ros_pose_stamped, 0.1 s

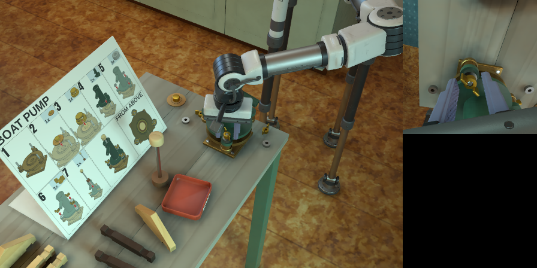R 722 -179 863, -12 -1 -99, 16 -99 -1, 34. Camera 1557 1 1787, -65 -19 -74, -29 96 0
pose: {position: {x: 0.7220, y: -0.1793, z: 0.8629}, orientation: {x: 0.995, y: 0.081, z: -0.059, w: 0.001}}
gripper: {position: 0.0340}

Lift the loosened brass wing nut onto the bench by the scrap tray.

pose: {position: {x: 0.7220, y: -0.1792, z: 0.8628}, orientation: {x: 0.995, y: 0.081, z: -0.059, w: 0.001}}
gripper: {position: 0.0000}
